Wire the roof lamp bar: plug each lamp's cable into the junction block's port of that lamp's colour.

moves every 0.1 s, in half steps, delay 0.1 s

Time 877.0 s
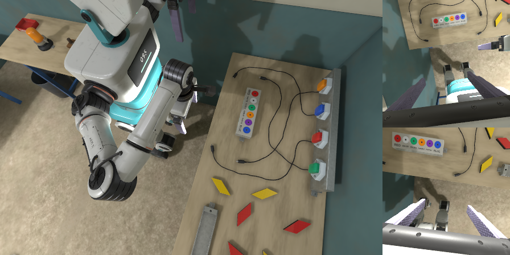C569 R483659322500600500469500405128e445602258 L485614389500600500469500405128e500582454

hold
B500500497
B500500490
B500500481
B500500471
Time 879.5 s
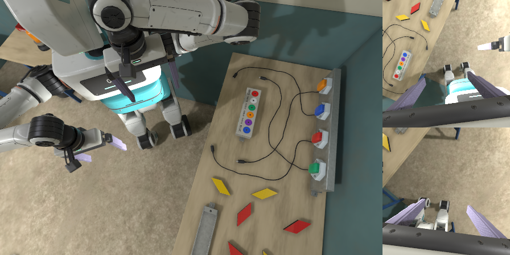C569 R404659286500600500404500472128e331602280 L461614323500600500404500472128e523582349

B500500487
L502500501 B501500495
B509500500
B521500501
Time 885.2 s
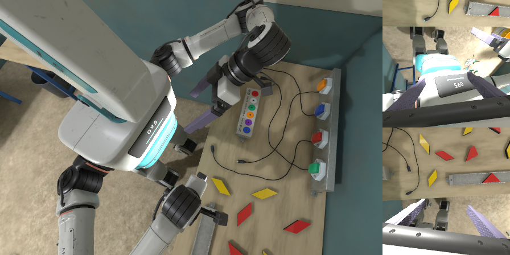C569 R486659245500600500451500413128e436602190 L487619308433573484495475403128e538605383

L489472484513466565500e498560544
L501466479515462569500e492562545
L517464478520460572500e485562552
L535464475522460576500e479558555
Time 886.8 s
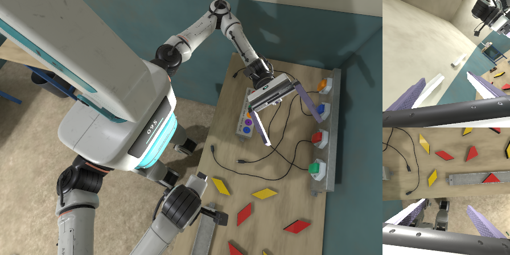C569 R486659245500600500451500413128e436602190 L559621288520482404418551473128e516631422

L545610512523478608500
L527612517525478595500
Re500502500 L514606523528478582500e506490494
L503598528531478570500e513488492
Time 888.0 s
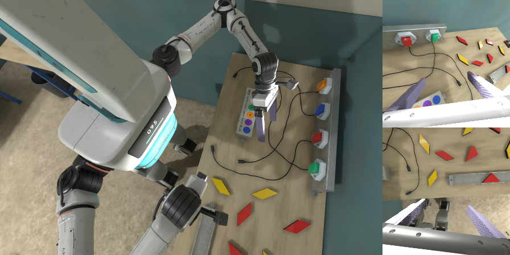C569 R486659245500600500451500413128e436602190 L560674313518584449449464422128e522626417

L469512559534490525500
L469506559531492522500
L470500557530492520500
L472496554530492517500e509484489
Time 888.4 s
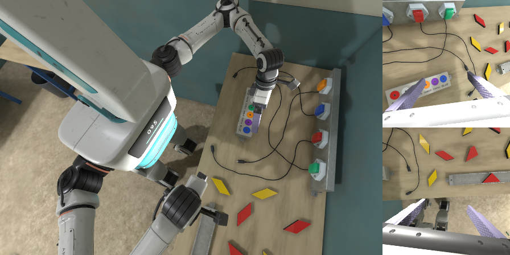C569 R486659245500600500451500413128e436602190 L554675324507595469459474412128e524624415

L475492550526494515500e508480488
L477490547523494512500
L480488542522494510500
L483486537521496509500
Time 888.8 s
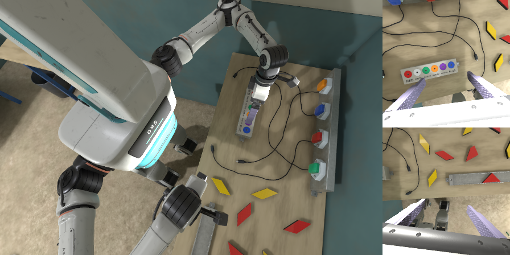C569 R486659245500600500451500413128e436602190 L549674335498599488466488407128e525621413

L484488532516498508500
L488490526513498506500
L491490521511498505500
L493492515509498504500
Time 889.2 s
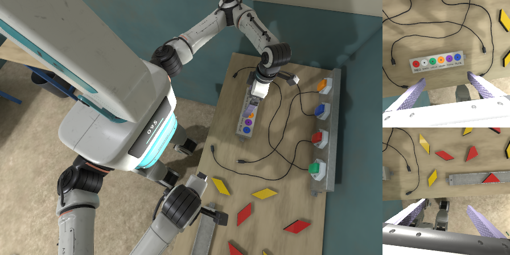C569 R486659245500600500451500413128e436602190 L546671342493600499468497405128e526620411

L496496509
hold
L499500502
hold
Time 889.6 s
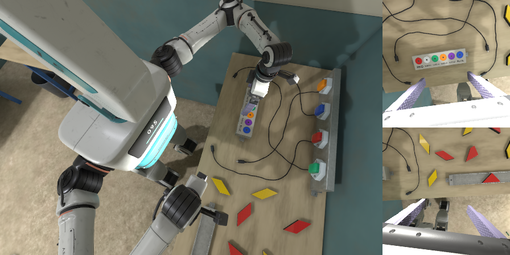C569 R486659245500600500451500413128e436602190 L545670343492600502469500405128e527619411

hold
L502500501502500501500
L506500509502500504500
L513502520502500508491
L528508542502502511500
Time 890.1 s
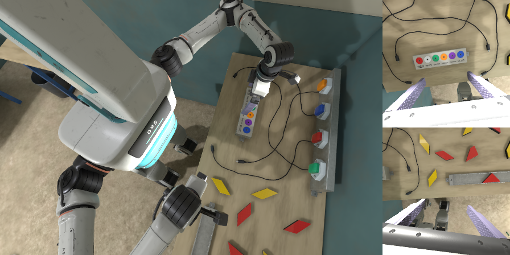C569 R486659245500600500451500413128e436602190 L546670345490599503469500405128e527619411

L539516561504502512475
L549524572505502510500
L553532577505502510467e490506512
L551538576505502510500e492502509
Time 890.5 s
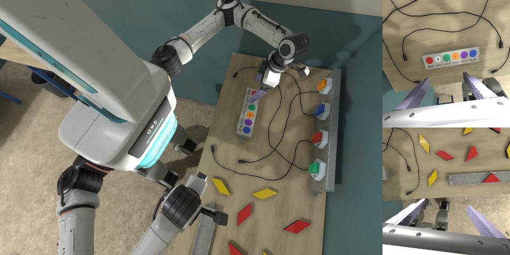C569 R486659245500600500451500413128e436602190 L555674358481598506468500405093e525622414

L549542575506502509482
L549546575506502509500
L549548575503502509484
L550546573503502509500
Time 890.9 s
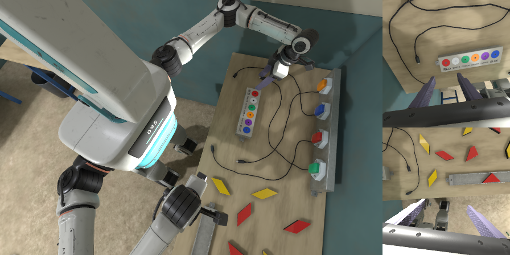C569 R486659245500600500451500413128e436602190 L566684375472596510466500406056e524623414

L550546573505504508490
L551548571506504509500
L550546570506502509500
L543542559505502510500
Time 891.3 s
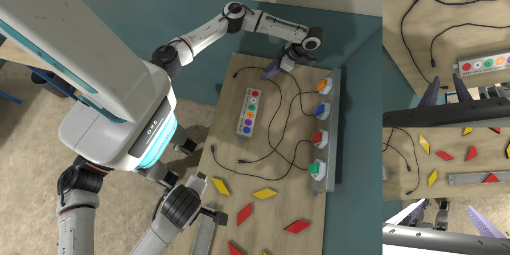C569 R486659245500600500451500413128e436602190 L576694392464593513465499406041e529626409

L534536543507504512500
L519524522506504509500
L507512504504502505500
L501504498503502502500
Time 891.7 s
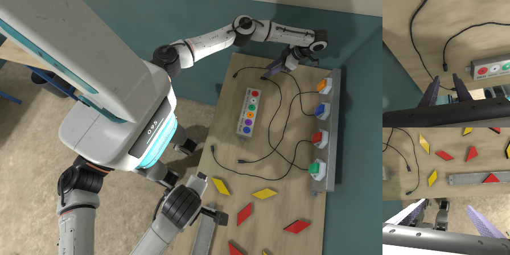C569 R486659245500600500451500413128e436602190 L582701400456588516463499407041e537630395

L501502498
hold
hold
L502510501
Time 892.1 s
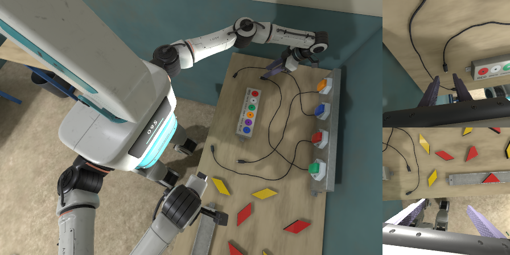C569 R486659245500600500451500413128e436602190 L582701400456588518463500407041e537631394

L502522501500498500492
L503534499
L503542499500500500490
L501540498
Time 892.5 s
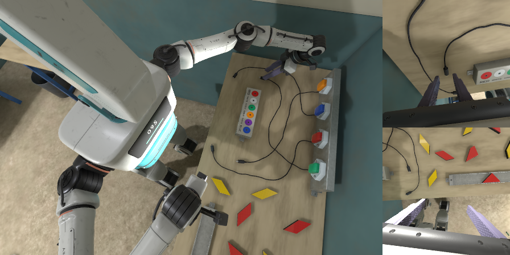C569 R486659245500600500451500413128e436602190 L582707400456588517463500407041e538633392

L500534500
L500522500
L500514500
hold
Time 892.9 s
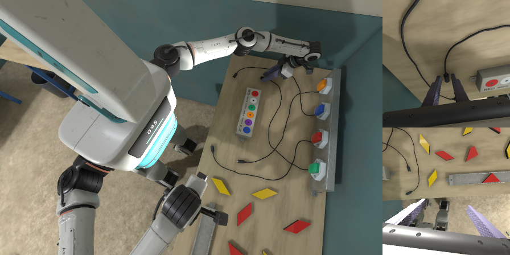C569 R486659245500600500451500413128e436602190 L582713400456588517463500407031e539637389

hold
L500500500500500500469
hold
hold
hold
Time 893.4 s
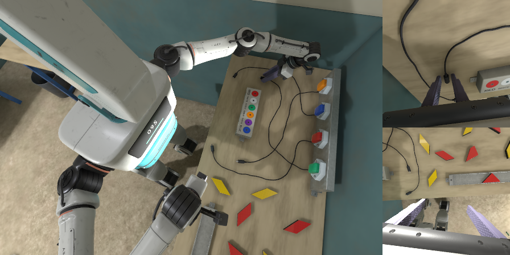C569 R486659245500600500451500413128e436602190 L582713400456588517463500407029e539637389

hold
hold
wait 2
L500484500498500499500
L500468500498500496500e493472529
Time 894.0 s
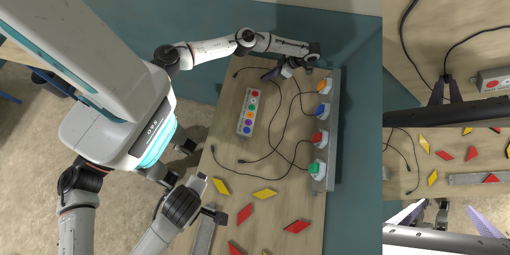C569 R486659245500600500451500413128e436602190 L582713400456588517463500407014e539637389

L499452497490504489500
L497442491483508482500
L493440481479510477500
L488446471477510476500
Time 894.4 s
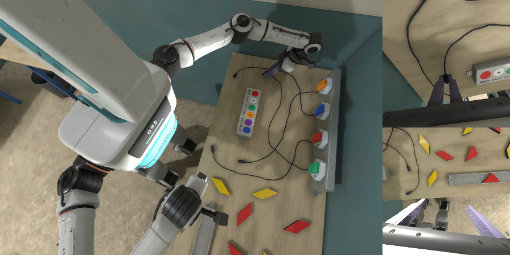C569 R486659245500600500451500413128e436602190 L582704399464592513460497408014e533629402

L483454460476512478500
L481462452475512476500
L478474445476512475500
L475484443476512475500
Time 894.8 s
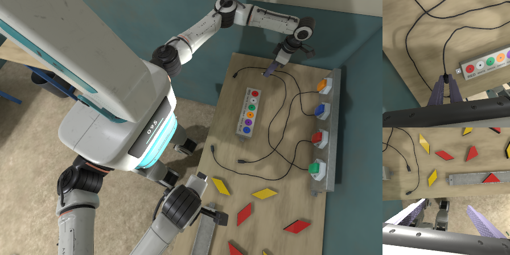C569 R486659245500600500451500413128e436602190 L579693391483599499451491413014e520626419

L475490443476512475500
L477494444475512476500
L477494444475512476500
L477494444476512475500
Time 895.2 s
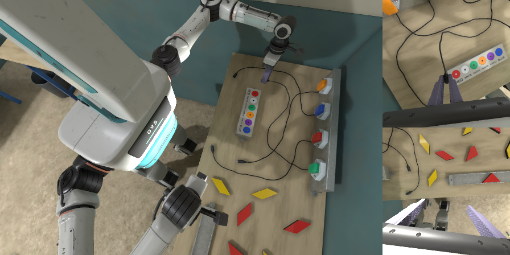C569 R486659245500600500451500413128e436602190 L573690377504598480440486421014e504627430

L475494446476512475500e442510527
Re501504498 L474494445476512475500e444514523
L475494446476512475500
L475496446476512475500
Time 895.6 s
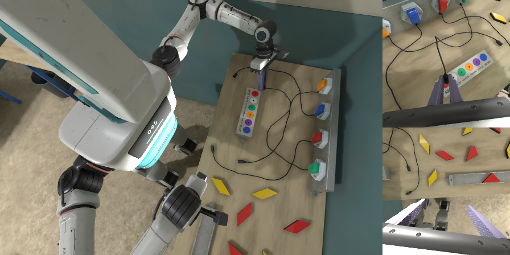C569 R486659245500600500451500413128e436602190 L568689366519591464431486429014e495629435

L474502452477512476500
L476504456479512474500
L481510464477512473500
L484516473476512475500
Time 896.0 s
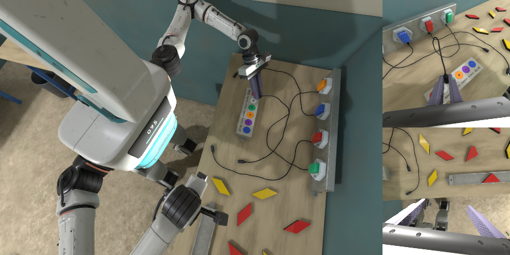C569 R486659245500600500451500413128e436602190 L563689355532579447423489437014e483630438

L488522485476512475500e451526506
L492522495477512473500e451542502
L494518501479510477500e454554497
L495514504483510479500e459556493
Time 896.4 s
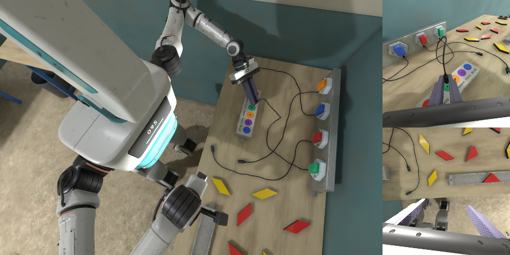C569 R486659245500600500451500413128e436603190 L560694351540560431416495446014e473636439

L496508502488508485500e469546492
L497504501494504491500
L500502500498502496500
L500502500499502497500
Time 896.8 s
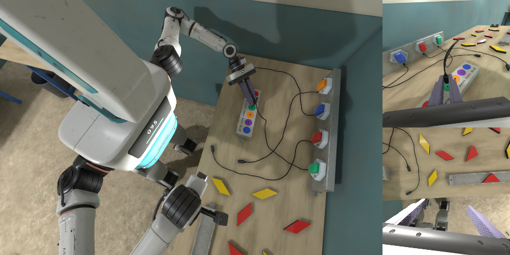C569 R486659245500600500451500413128e436603190 L559695352543548424413499451014e466646438

hold
hold
hold
L500504500
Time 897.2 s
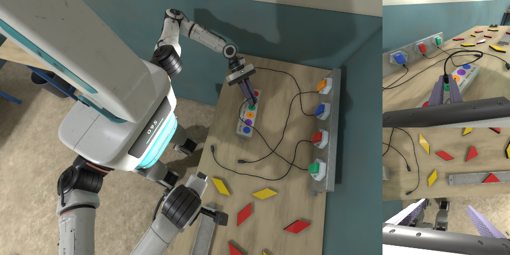C569 R486659245500600500451500413128e436603190 L559696352543547423413500451014e465647438

L501508498
L503512499
L502516501
L500516500
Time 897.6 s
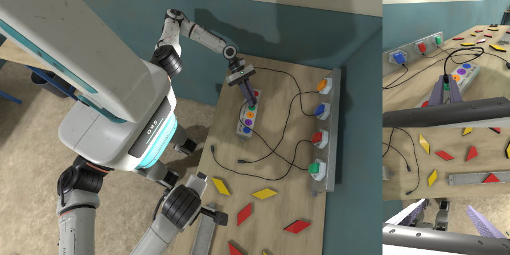C569 R486659245500600500451500413128e436603190 L559697351543547423413500451014e466648437

L500512500
L500512500502500501500
L499514502
L498518503502500501500
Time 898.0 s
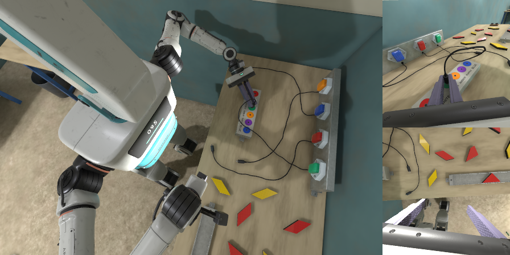C569 R486659245500600500451500413128e436603190 L560700351543547423413500451014e466649437

L498524503503500502500
L497528505505500503500
L497532505507500504500
L497532505
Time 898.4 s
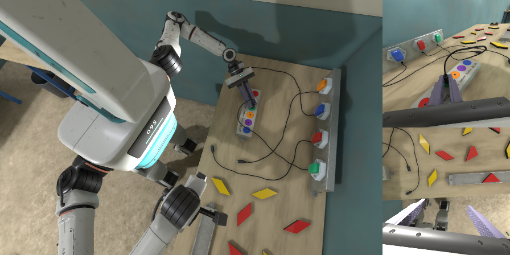C569 R486659245500600500451500413128e436602190 L559702351543547423413501451014e466650437

L497526505506500506500
L497520505
L498514503
L498506503503500502500
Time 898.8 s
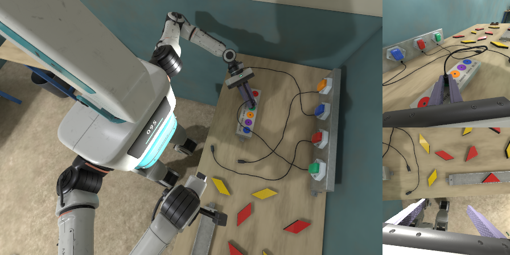C569 R486659245500600500451500413128e436603190 L559703351543547423413500451014e466650437

L499500502
L499498502
L499496502
hold
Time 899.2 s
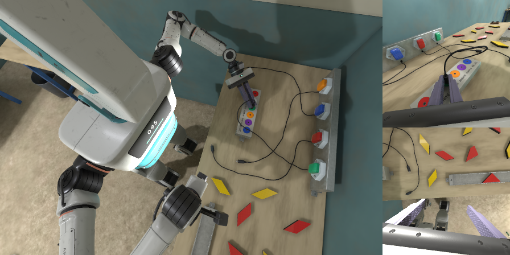C569 R486659245500600500451500413128e436603190 L559703351543548424413500451014e467649437

L499494502
hold
hold
L499494502498500499512
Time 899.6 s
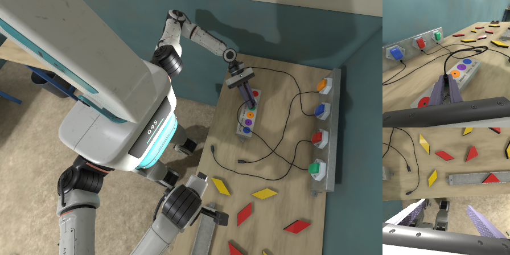C569 R487659245500600500451500413128e436603190 L559703351543549424413500451014e467648437

hold
hold
hold
L499500502
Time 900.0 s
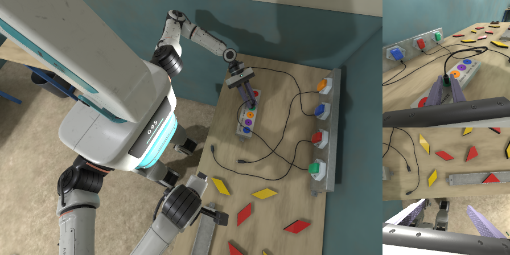C569 R486659245500600500451500413128e436602190 L559702351543548424413500451026e467649437

hold
L496500507
L490498520
L484480528507500504500
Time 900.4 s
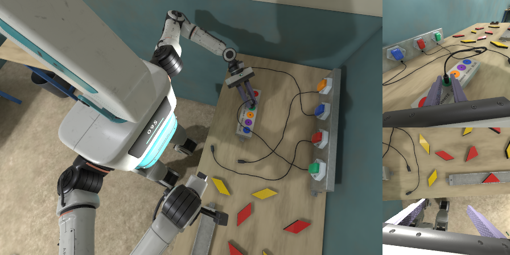C569 R486659245500600500451500413128e436603190 L559702352543548424413500451026e466649437

L485452531517500511500
L484428525525502514511
L485414519528500516500e511430509
L489418514526500515514
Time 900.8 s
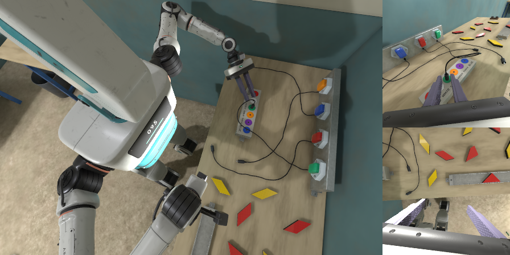C569 R486659245500600500451500413128e436603190 L556692359539559430413500451026e463638439

L492434512523500512500
L496456509518500512500
L498478503512500508500
L499492502505500503500
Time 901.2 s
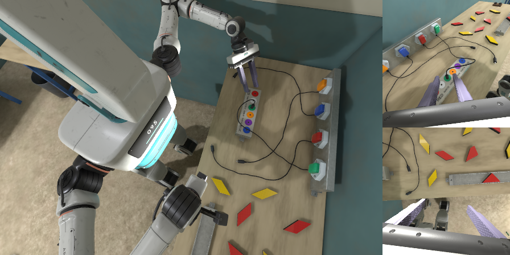C569 R486659245500600500451500413128e436603190 L553678362533575442413500451040e468629440

hold
hold
hold
B500500503
B500500511
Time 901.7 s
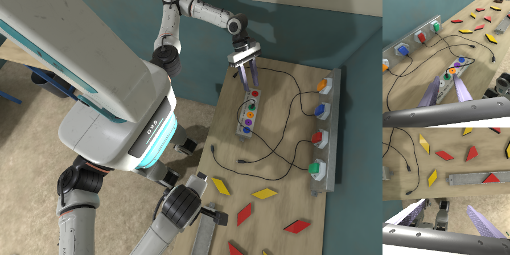C569 R486659245500600500451500413128e436603190 L553677362531576444413500451040e469629440

B500500523
B500500535
R502500501 B500500545
L499500502 B500500554
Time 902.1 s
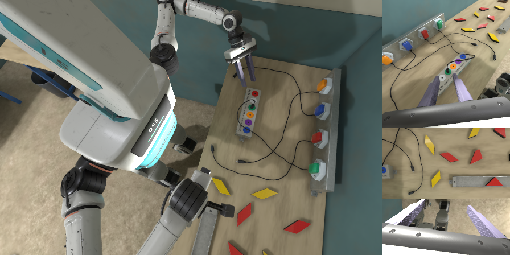C569 R491659249500600500456500410128e445603191 L550677370535576446416500445040e461629443

B500500563
L499500502 B500500569
B500500573
R499500502 B500500575
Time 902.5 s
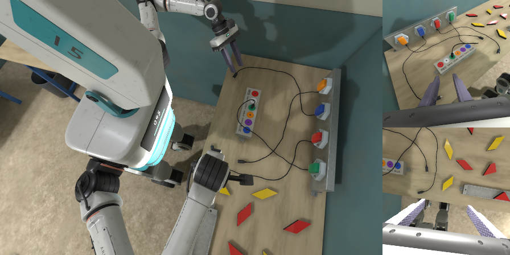C569 R502659263500600500474500403128e468603197 L538677393545576453428500431040e436629447

B500500575
B500500573
B500500570
B500500564
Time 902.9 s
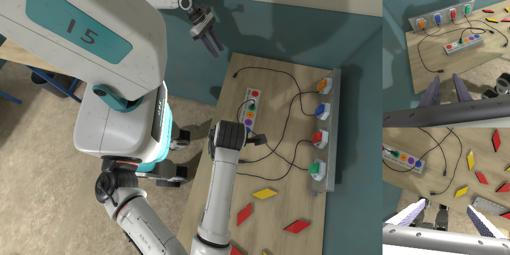C569 R513659282500600500497500400128e494602210 L517677416554576465446500416040e406629446

B500500556
B500500548
R501500498 B500500538
B500500526
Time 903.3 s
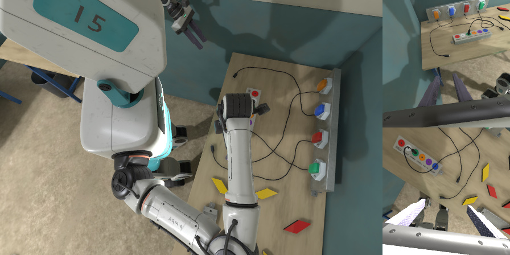C569 R517659298500600500515500401128e512602224 L498677431560576475462500408040e383629440

L503500499 B500500514
R499500497 L504500498
hold
R500500500
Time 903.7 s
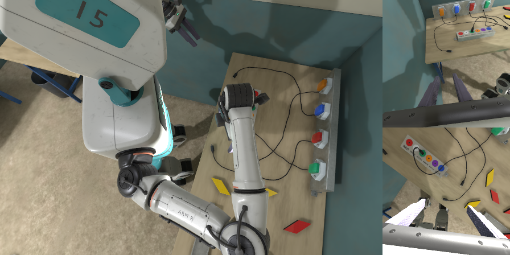C569 R518659303500600500520500402128e517603228 L492677434561576478466500406040e377629438

hold
hold
hold
hold
R500508500503504502500
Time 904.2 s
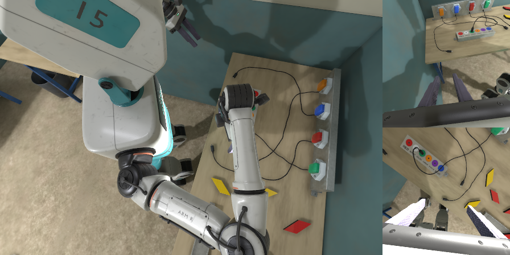C569 R518659303500600500520500402128e517603228 L492677434561576478466500406040e377629438

R499526502509518508500
R498554503515538517500
R492578505520556525500
R486594503523572531500
